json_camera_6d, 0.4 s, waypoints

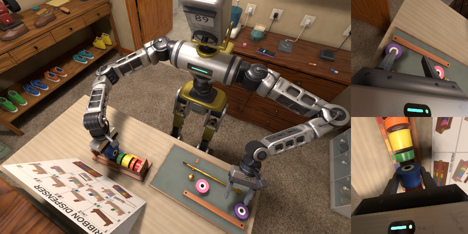R -293 157 756, 2 68 73, -39 68 -62, 55. L 238 316 645, -26 93 25, -96 -28 8, 68. Base. Camera 799, 1 -59 -81
{"right": {"position": [-0.293, 0.157, 0.756], "rotation": [0.921, 0.270, -0.282, -0.389, 0.679, -0.623], "gripper": 0.055}, "left": {"position": [0.238, 0.316, 0.645], "rotation": [-0.147, 0.217, -0.965, -0.956, -0.283, 0.082], "gripper": 0.068}, "base": [0.000, 0.000, 0.000]}

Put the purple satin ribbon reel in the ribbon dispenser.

{"right": {"position": [-0.294, 0.169, 0.773], "rotation": [0.921, 0.269, -0.283, -0.390, 0.677, -0.624], "gripper": 0.046}, "left": {"position": [0.277, 0.334, 0.647], "rotation": [-0.186, 0.202, -0.962, -0.966, -0.217, 0.141], "gripper": 0.068}, "base": [0.000, 0.000, 0.001]}
